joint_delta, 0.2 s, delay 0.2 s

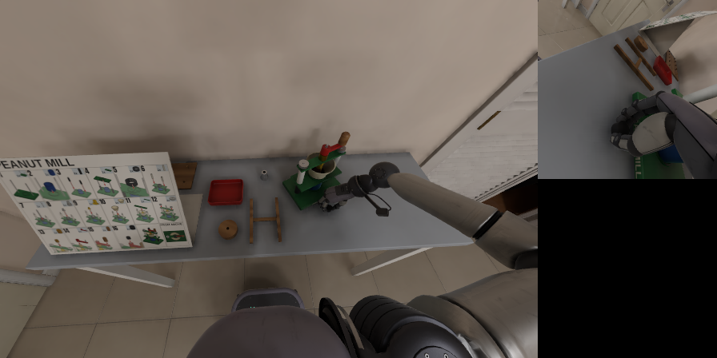R joints 107 83 56 111 -58 -56 -72, 388 -230 22, 0 0 -100, 11 99 0, 14, tips 12 26 104, 20 52 105, 6 53 105, -9 36 46. Torso joints 760. Base. Head -4 54. Camera 124 -7 574, 59 -4 -81, -7 -100 0

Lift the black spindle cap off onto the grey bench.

R489493491493503516483486t501509498i499496499m499495498r500500500 B500500500
